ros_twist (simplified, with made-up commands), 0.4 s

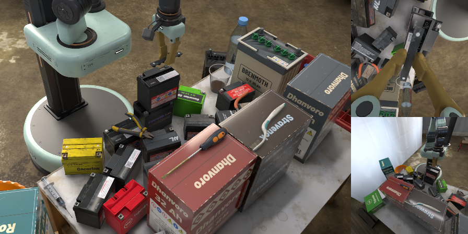R 312 128 285, 1 1 -100, -99 13 -1, 12. Camera 898 -480 915, -46 52 -72, 70 71 7

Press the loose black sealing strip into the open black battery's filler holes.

twist: {linear: {x: -0.020, y: -0.009, z: -0.001}, angular: {x: -0.01, y: -0.01, z: -0.03}}
gripper: {position: 0.009}
